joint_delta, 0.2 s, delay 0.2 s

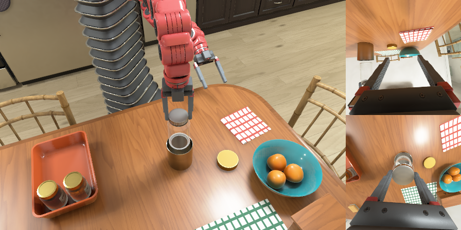R joints 17 35 19 0 -8 -34 10, 534 -594 1006, 0 0 -100, 91 42 0, 59. L joints -20 3 -29 24 -23 -17 -41, 558 -264 884, 63 -61 -48, 70 72 0, 80. Torso joints 684. Camera 752 -1083 1588, -30 61 -73, 92 40 -4

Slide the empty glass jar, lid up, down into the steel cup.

R483476513491539532507490 L499500502500503500502500 T501
